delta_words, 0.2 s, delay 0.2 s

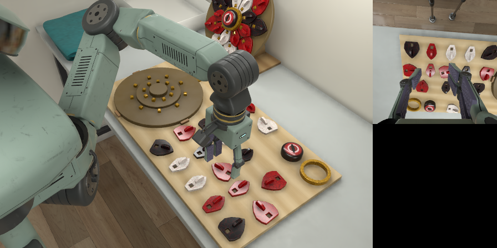R 75 642 524, -1 100 1, -62 -1 78, 61. Base. Camera 787, -1 71 71, 100 2 0

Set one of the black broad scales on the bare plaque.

R right 29 down 71 near 78 cw 4 close 42
